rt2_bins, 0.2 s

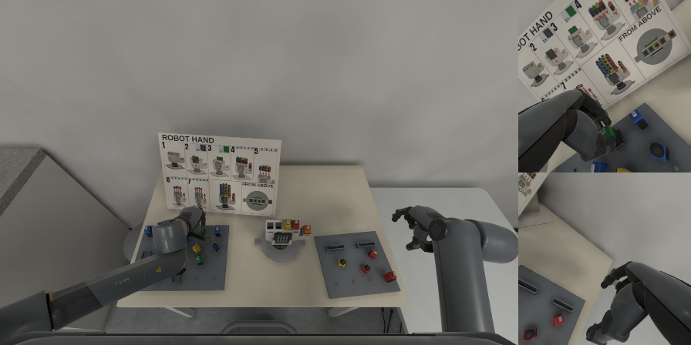R 390 -420 172, -1 1 -100, 100 -1 -1, 46, tips 17 4 124, 27 89 125, 6 44 74, -13 40 66. L 451 205 59, 0 -1 -100, -100 0 0, 20, tips 17 -28 123, 25 -65 125, 6 -65 124, -13 -40 66. Base. Head 0 53. Camera 125 0 800, 61 0 -79, 0 -100 0

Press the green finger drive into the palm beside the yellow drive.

0 128 128 128 128 128 128 132 128 128 128 128 128 128 128 128 128 128 128 128 128 128 129 128 128 128 248 128 122 127 128 131 127 128 131 128 128 128 127 128 128 128 128 128
